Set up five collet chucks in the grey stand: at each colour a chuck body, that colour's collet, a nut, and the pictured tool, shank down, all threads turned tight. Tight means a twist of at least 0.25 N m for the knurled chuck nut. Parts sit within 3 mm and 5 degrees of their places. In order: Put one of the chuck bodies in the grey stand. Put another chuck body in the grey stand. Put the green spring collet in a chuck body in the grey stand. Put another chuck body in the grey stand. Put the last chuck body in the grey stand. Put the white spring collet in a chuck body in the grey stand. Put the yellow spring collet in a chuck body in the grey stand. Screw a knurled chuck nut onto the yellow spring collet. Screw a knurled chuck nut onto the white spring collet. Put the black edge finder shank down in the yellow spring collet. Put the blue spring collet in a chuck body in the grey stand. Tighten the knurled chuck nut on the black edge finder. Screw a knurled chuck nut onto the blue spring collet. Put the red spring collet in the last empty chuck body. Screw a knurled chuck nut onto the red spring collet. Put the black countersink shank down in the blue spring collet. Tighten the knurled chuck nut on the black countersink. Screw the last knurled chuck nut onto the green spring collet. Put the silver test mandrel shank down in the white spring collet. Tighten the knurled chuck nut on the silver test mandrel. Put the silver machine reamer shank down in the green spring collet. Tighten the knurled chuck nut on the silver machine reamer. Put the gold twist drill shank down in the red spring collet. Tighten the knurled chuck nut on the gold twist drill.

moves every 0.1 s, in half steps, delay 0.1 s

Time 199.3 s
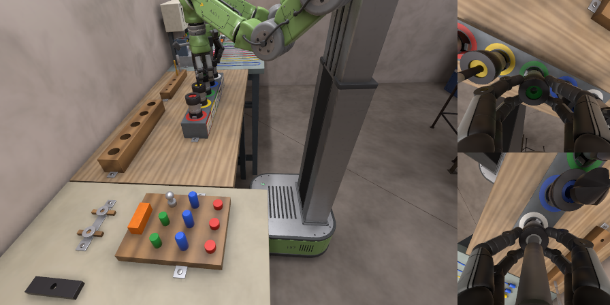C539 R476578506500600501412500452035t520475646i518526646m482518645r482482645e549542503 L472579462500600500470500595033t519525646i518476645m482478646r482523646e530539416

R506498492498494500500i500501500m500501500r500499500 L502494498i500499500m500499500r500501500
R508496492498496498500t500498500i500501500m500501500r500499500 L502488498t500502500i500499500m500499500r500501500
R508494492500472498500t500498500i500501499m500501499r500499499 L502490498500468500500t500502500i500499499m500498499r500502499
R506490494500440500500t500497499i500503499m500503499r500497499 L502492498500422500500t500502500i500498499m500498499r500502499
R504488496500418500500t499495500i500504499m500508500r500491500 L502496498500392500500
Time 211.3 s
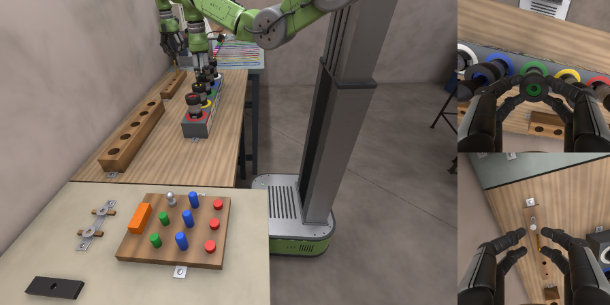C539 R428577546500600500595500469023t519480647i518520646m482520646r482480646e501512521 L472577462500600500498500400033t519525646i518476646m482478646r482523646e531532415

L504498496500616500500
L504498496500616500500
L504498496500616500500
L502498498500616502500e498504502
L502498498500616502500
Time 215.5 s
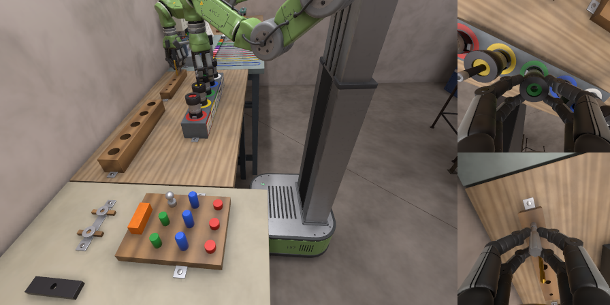C539 R428594546500600500595500468006t519490646i518512646m482507646r482494646e500520521 L472577462500600500470500595033t519525646i518476646m482478646r482523646e530539416

R502472498r500512494 L500498498500498500500t500497499i500504499m500503499r500496499
R502448498t500509496 L500498498500496500500t500501500i500499500m500499500r500501500
R504436498 L502496498t500501500i500499500r500501500
R506436492t500508497i500489495m500489495r500510495 L502492496t500502500i500499500m500499500r500502500
R513448475500498500500i500487495m500488495r500512495 L498476494t500502500i500498500m500498500r500502500
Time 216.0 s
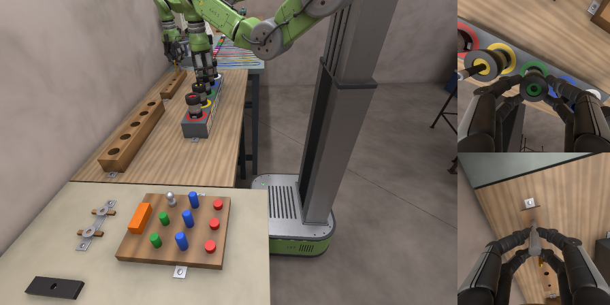C539 R428586546500600500595500468004t519491646i518510646m482507646r482495646e501517521 L472577462500600500468500595037t519527646i518474647m482476647r482525646e530539416

R524462455500496500500 L493458490t500504500i500497500m500496500r500504500
R538470432500494498500t500509496 L485442477t500502500
R549466415500494498500r500512494 L478438461i500497500m500495500r500503500
R557466407500492500500 L475442445500494500500t499500500r500502500
R561466403500492500500 L476454435500488500500t499502500i500497500m500496500r500503500
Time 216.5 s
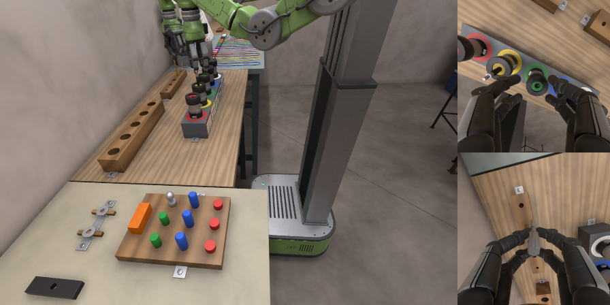C539 R435575534499600500596500472004t519491646i518510646m482507646r482495646e510518514 L469566458500600500468500595044t519530646i518471647m482472647r482529646e528531416

R561466403500492498500 L476472423500476500500t499508500i500492500m500491500r500508500
R561466403500492498500e527500479 L475488411500462500500e509478475
R561468405500492498500 L477500403500454500500m500494500
R561468405500492498500e551510471 L478508397498450500500r500503500
R559468403498492498500e543512476 L482512393498450500500
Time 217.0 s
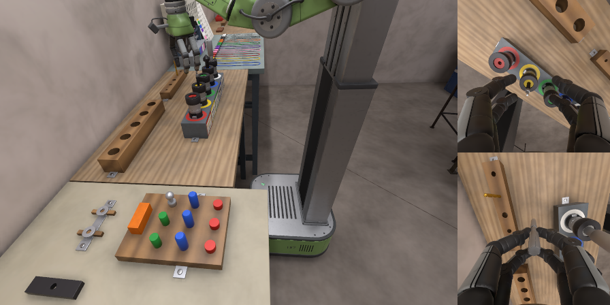C539 R450566509499600500598501478004t518491646i518510646m482507646r482495646e526520504 L462560437500600501445499583059t518537646i518463647m482463647r482537646e529523410

R555466401498492498500e533506478 L484508393498450502500
R553466401500492498500e527498479 L484508393498450502500
R549470401500492498500 L484508395498450500500
R543480402498494498500 L486510395498450500500
R539492404498494498500 L486508393498450500500
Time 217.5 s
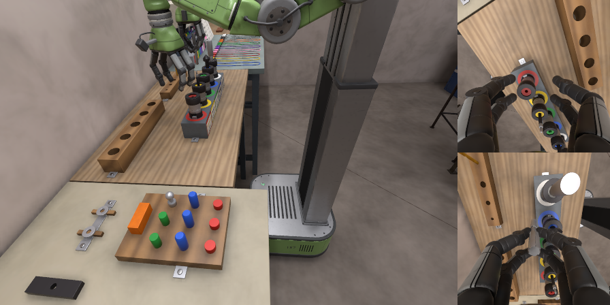C539 R464558484499600501599501485004t518491646i518510646m482507646r482495646e536521498 L457563409500600501414500551060t518538646i518462647m482462647r482538646e530525405

R533498404500492498500 L488510392498450500500
R527502406500492498500 L488508392498448500500
R518502425 L488508394498448502500
R511504447498496500500 L488508394498450502500e476492471
R507502474498498500500 L491508402498454500500
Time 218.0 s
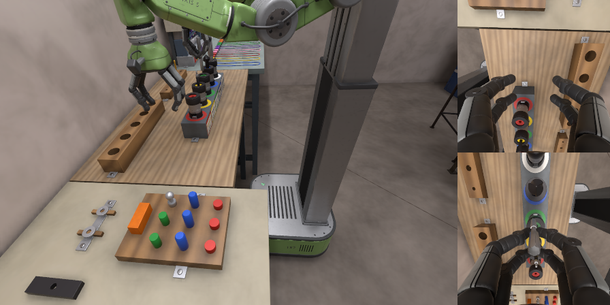C539 R471557460500600501600500491004t518491646i518510646m482507646r482495646e536521493 L454565381500600501400500506060t518538646i518462647m482462647r482538646e525525399

L491506412498458500500
L494504434498468502500
L496502456498478502500
L499500480
L500498494498496500500
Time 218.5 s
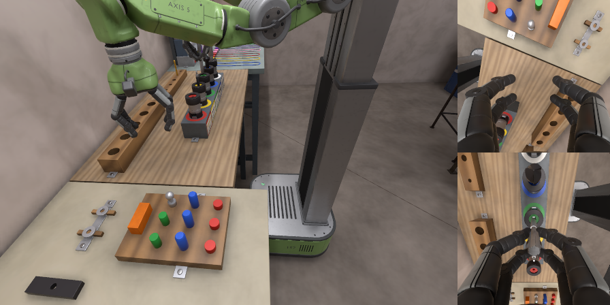C539 R471558457500600500600500492004t518491646i518510646m482507646r482495646e535521492 L451568360500600501404500473060t518538646i518462647m482462647r482538646e519524392

hold
hold
hold
hold
L502498506
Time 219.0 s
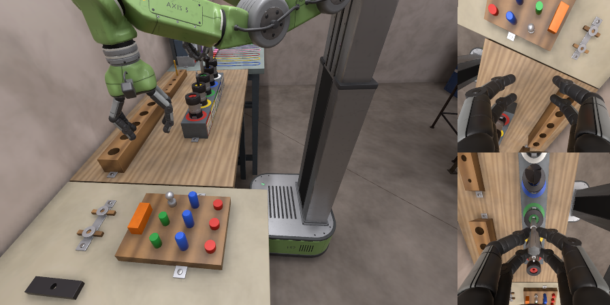C539 R471558457500600500600500492004t518491646i518510646m482507646r482495646e535521492 L451568359500600501404500472060t518538646i518462647m482462647r482538646e519524391

R504498504
L502498506
hold
hold
hold
